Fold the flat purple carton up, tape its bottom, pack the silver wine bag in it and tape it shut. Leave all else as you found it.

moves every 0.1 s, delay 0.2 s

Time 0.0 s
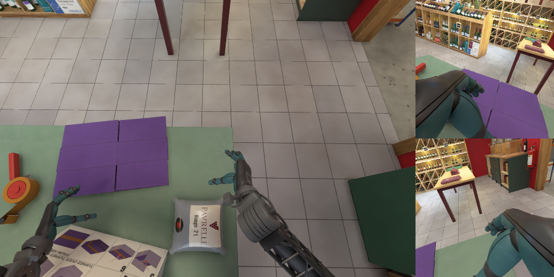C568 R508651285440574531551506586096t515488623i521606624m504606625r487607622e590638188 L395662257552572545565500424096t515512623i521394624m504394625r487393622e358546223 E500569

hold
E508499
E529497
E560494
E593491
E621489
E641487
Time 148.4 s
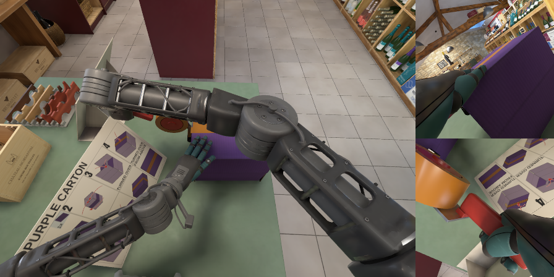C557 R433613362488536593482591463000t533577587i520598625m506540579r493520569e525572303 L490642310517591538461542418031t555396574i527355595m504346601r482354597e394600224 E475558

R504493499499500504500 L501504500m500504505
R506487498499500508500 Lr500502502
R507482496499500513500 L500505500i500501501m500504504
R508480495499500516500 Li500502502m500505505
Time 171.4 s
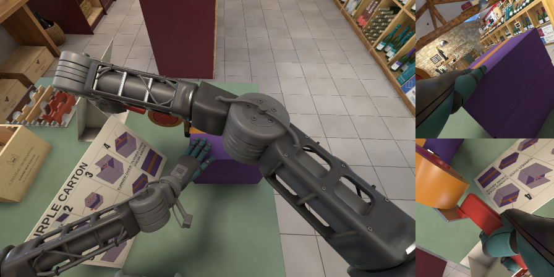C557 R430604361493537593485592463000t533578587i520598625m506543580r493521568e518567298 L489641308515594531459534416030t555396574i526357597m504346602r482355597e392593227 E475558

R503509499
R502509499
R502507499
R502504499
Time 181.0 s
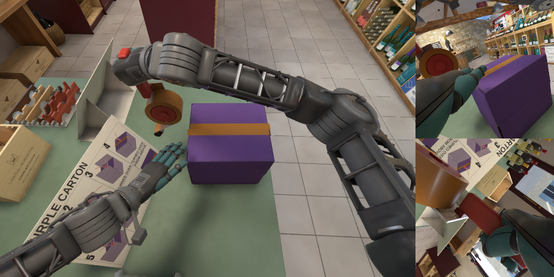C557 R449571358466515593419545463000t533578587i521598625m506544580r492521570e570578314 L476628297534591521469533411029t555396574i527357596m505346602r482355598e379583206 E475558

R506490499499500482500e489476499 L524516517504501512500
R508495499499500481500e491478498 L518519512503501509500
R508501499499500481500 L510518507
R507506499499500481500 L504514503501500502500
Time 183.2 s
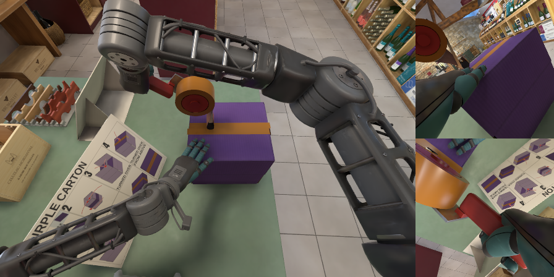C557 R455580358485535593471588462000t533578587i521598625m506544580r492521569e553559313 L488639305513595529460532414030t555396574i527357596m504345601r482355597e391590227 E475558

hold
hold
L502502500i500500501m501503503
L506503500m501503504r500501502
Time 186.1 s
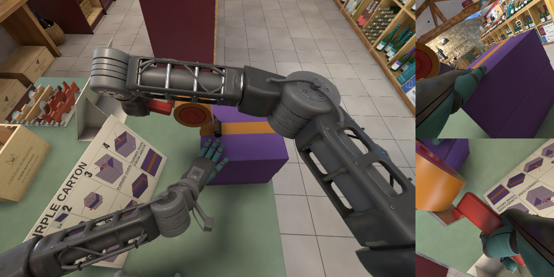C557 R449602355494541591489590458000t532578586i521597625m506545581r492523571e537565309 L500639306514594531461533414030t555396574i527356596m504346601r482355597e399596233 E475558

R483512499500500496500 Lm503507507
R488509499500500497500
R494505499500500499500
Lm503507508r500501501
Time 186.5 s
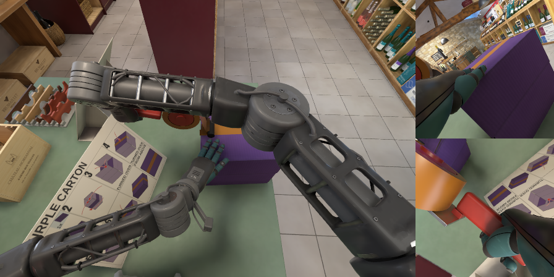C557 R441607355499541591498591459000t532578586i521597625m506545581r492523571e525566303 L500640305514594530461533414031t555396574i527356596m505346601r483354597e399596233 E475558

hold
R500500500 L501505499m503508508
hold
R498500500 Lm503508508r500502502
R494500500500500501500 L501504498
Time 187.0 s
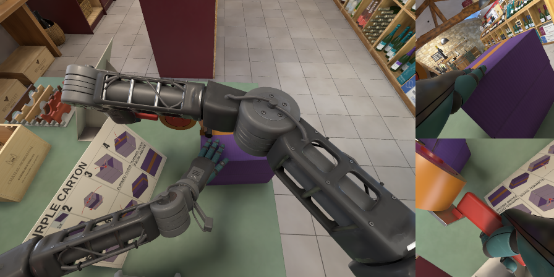C557 R440608355499541591499591459000t532578586i521597625m506545581r492523571e524566302 L500640306514594530461533414030t555396574i527356596m505346601r482355597e399596233 E475558

R489501500500500500500 Li499501501
R485501501500500499500 L501505498m503508509
R483501501500500499500 Li499502501
R484500501500500499500 Li500502501
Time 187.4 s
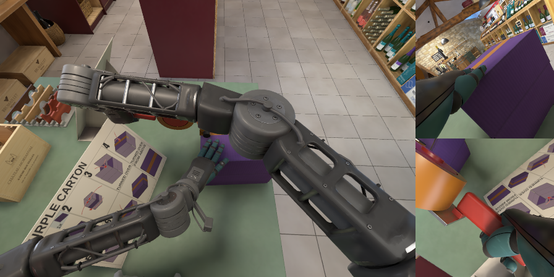C557 R438608355500541591500591459000t532578586i521597625m506545581r492523571e520566300 L500639305514594530461533414030t555396574i527356596m505346601r482355597e399596233 E475558

R488501500500500499500
R493503498 Li500502502
R496504498r500500499
R496504501
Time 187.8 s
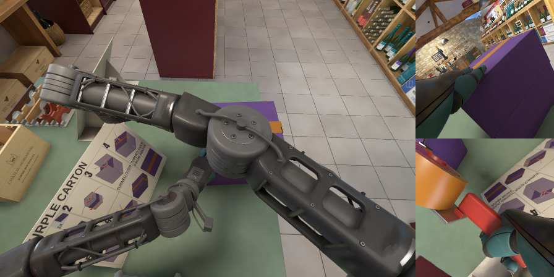C557 R431609355501541591502591459000t533578587i521598625m506544580r492521569e509567290 L500639305514594531461534414030t555396574i527357596m505346601r483355597e399596233 E475558

R496504502499500498500
hold
hold
L501504499m502509508
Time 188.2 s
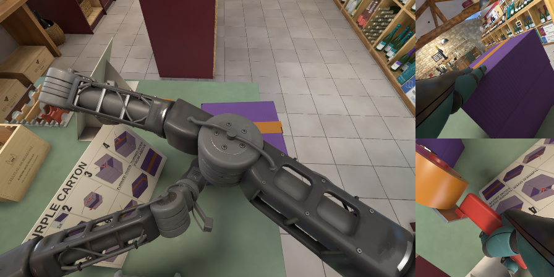C557 R429611356501541591502591459000t533578587i521598625m506544580r492521569e505567286 L500639305514594531461534414029t555396574i526357597m505346602r482355597e399596233 E475558

hold
R503499498 L501505499m502509508
R505498499 Li500501502m502509509
R507498499 Lm502510510
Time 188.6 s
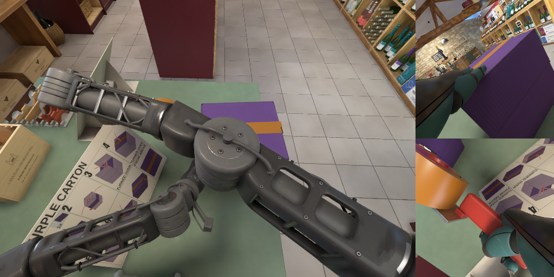C557 R429611356501541591502591459000t533578587i521598625m506544580r492521569e506567287 L500639305514594531461534414029t555396574i526358597m505347602r482356598e399596233 E475558

R507497499
R507497499 Li501500501
R506498499 Lr500500501
R506497499 Li501500500
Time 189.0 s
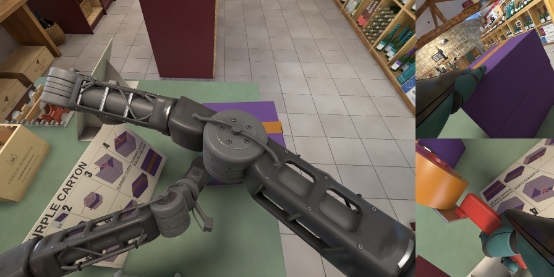C557 R431610356500541591502591459000t533578587i521598625m506544580r492521569e509567290 L500639306514594531461534414029t555396574i526357598m505347602r482356598e399596233 E475558

R507497499499500497500 Li500499499
R507497499 Lm502509510
R506498499 L500504498
R501500499499500498500 Li500500499m501509509
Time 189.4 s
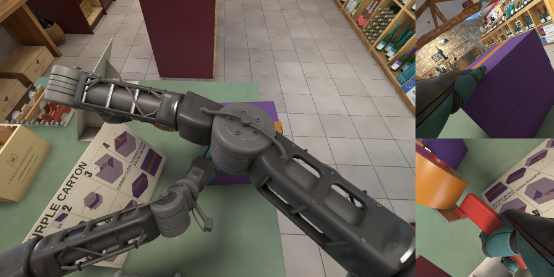C557 R433609355501541591503591459000t533578587i521598625m506544580r493521569e513567294 L500639306514594531461534414030t555396574i527356596m505347602r482355598e399596233 E475558

R499501500 L501505499i500499499m501509509r499500500
hold
Li500500499
Li500499498m501508509
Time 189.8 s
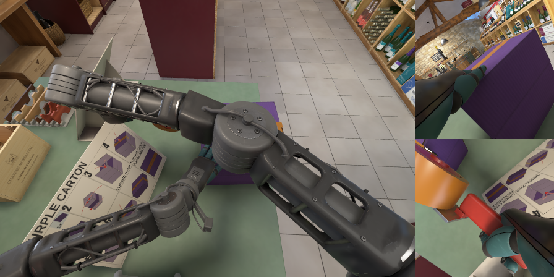C557 R433609356501541591502591459000t533578587i521598625m506544580r493521569e513567294 L500639305514594531460534414030t555396574i527356597m505347602r482355598e399596233 E475558

Li499500500
Li500501501m500509509r500501500
R501499499499500497500 Lr500501499
R502499499 Lr500500498
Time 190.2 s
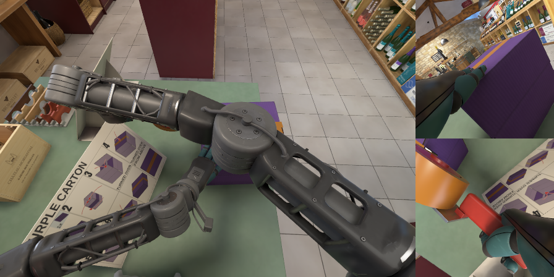C557 R433609356501541591503591459000t533578587i521598625m506544580r493521569e513567294 L500639305514594530460533414031t555396574i527355595m505346602r482354597e399596233 E475558

Lr500501499
R503500500 Lr500501501
R502502500 Lr501502503
R502505500
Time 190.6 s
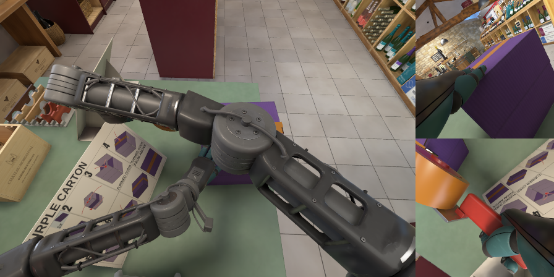C557 R434609356501541591503591459000t533578587i521598625m506544580r493521569e512567293 L500639305514594530460533415030t555396574i527356596m505346602r482355596e399596233 E475558

R502507499 Lr500500501
R502509499 Lr500500501
R502510499 Lr500501502
R502510499 Lr500500501
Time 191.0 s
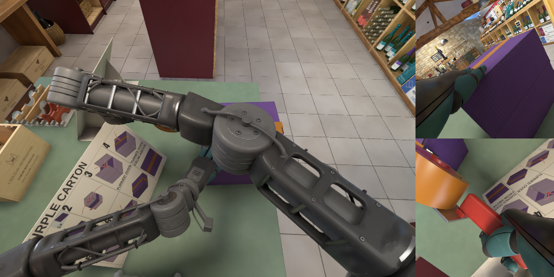C557 R434611356501541591503591459000t533578587i520598625m506544580r493521569e513568294 L500639305514594530460533415030t555396574i527356596m505346602r482356597e399596233 E475558

R502510499
R502510499 Li499500501
R502510499
R502510500 Lm500509509r500502502
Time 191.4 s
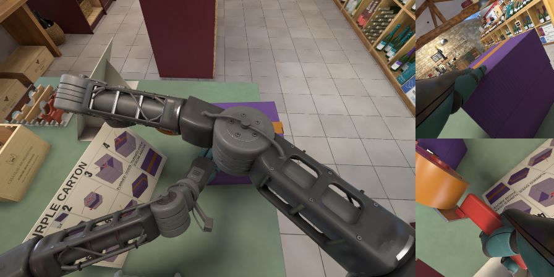C557 R434616356501541591503591459000t533578587i520598625m506544580r493521569e513571294 L500639305514594530460533415030t555396574i527356596m505346602r482355597e399596233 E475558

R502510500 Li500501501
R502510499 Li500502502r500501501
R502508499 Lr500499499
Li500501500
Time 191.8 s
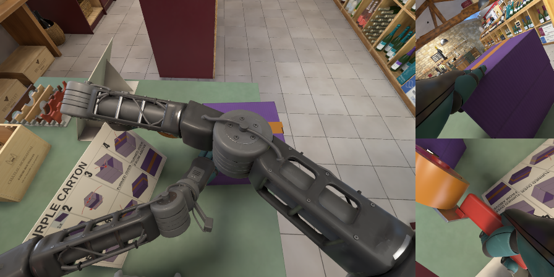C557 R434620356501541591503591459000t533578587i520598625m506544580r493521569e513573294 L500639305514594531460534415030t555396574i526356597m504347602r482355598e399596233 E475558

Li501500499r500499499
Lr500501500
Li501501501r500501501
L500505499i500500501r500501500
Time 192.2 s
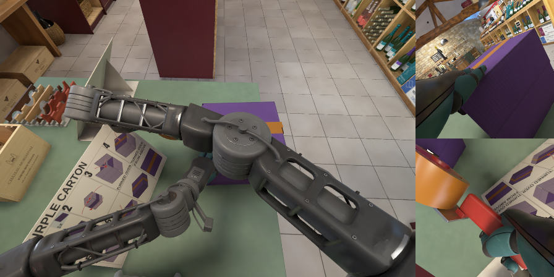C557 R434622356501541591503591459000t533578587i520598625m506544580r493521569e513573294 L500639305514594530460533415030t555396574i527357596m504346602r482354597e399596233 E475558

L500507499i500501501r500500501
hold
L500507499i500501501
L500507499m500510510r500502502
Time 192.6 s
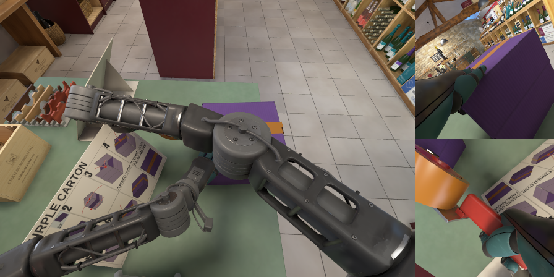C557 R434622356501541591502591459000t533578587i520598625m506544580r493521569e513573294 L500640305514594531460534415030t555396574i527356596m504346601r482354596e399596233 E475558

L500507499r501504504
Lm500511511r501503503
Li499502502r500501501
Lm500511511
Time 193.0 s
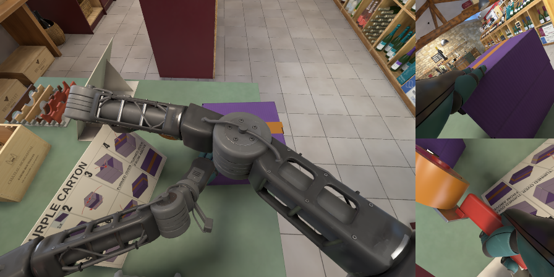C557 R434622356501541591502591459000t533578587i520598625m506544580r493521569e513573294 L500640305514594531460534415030t555396574i527356596m504346601r482355597e399597233 E475558

L500507499i499502502r500501501
R503499499 L500508499i500502503
Lm500511512r501502502
hold
R503495499 L500508499m500512512
R503489499
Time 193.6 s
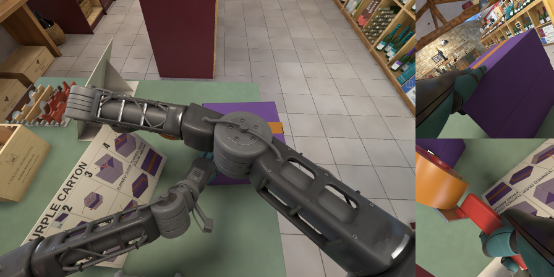C557 R434622356501541591502591459000t533578587i520598625m506543580r493521569e514573294 L500640305514594532460535415030t555396574i527356596m504346601r482354596e399597233 E475558

R503484499 Lr500503503
R503483499 Lm500512512
R503483499 L500509498
R503482499 Lm500513512r500503503
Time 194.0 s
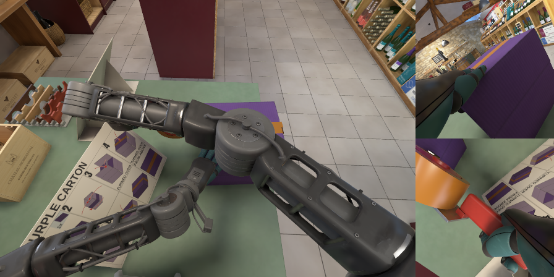C557 R435617356501541591502591459000t533578587i520598625m506543580r493521569e515571295 L500640306514594532460535415030t555396574i527356596m504346601r482355597e399597233 E475558

R503482499 Lm500513513
R503483499 Lr501503504
R503487499 Lr501504504
Lr501504504
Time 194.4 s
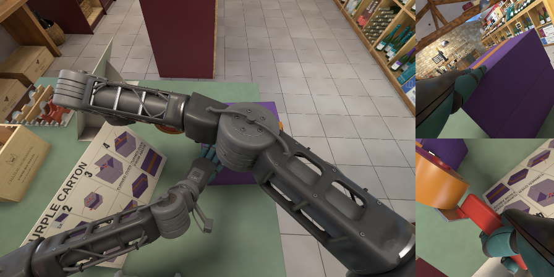C557 R435610356501541591502591459000t533578587i520598625m506543580r493521569e515568296 L500640306514594532460535415030t555396574i527356596m504346601r482355597e399597232 E475558

Lm500514513r500503504
Lr500502503
Lr500503504
hold
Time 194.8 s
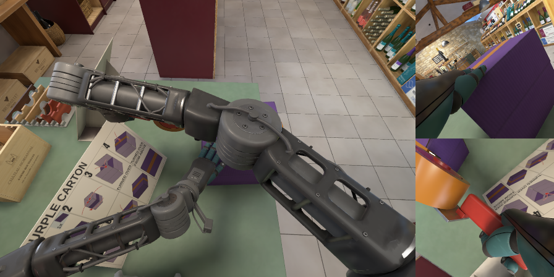C557 R435608356501541591502591459000t533578587i520598625m506543580r493521569e515567296 L500640306514594532460535415030t555396574i527356596m504346601r482355597e399597232 E475558

R503500499 Li500502502
R504502499 Lm501514514
R504506499
R504510499 Li500503503
R503513499
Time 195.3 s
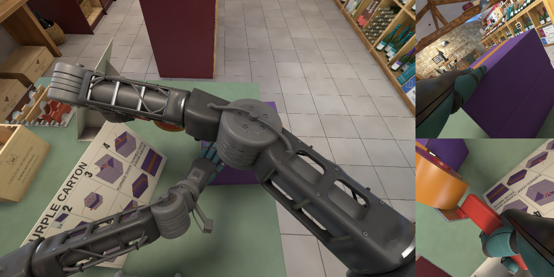C557 R435609356501541591502591459000t533578587i520598625m506543580r493521569e516568296 L500640306514594532460535415030t555396574i527356596m504346601r482355597e399597232 E475558

R503514499
R504514499
R504514499
R504514499
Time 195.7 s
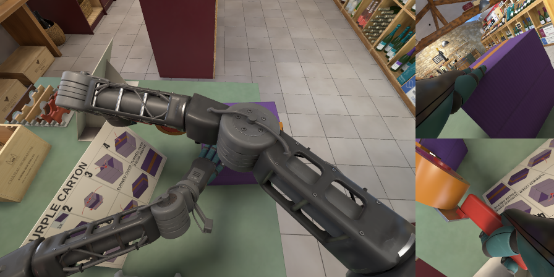C557 R435614356501541591502591459000t533578587i520598625m506543580r493521569e516571296 L500640306514594532460535415030t555396574i527357596m505346602r482355597e399597232 E475558

R503515499
R504515499
R504511499 Lm500515513
hold
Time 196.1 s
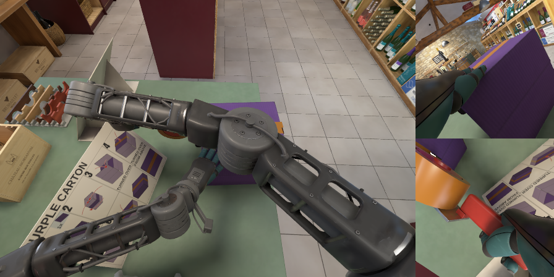C557 R436620356501541591502591459000t533578587i520598625m506543580r493521569e516573296 L500640306514593532460535415030t555396574i527357596m505346602r482355598e399597232 E475558

hold
Li499503503
R505497499499499499500 Lm500515514
R507493499500499502500 Li499503504m500516514
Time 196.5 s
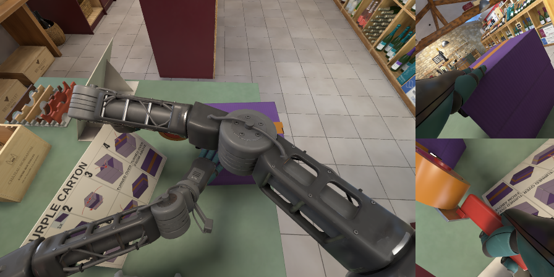C557 R436622356501541591501591459000t533578587i520598625m506543580r493521569e516574296 L500640306514593532460535415029t555396574i527357597m504347602r482355598e399597232 E475558

R510488500500499506500
R511483500500499511500 Lm500516515
R513479500500498514500 Lm500516515
R513477499501498515500 Li500502503r500502502
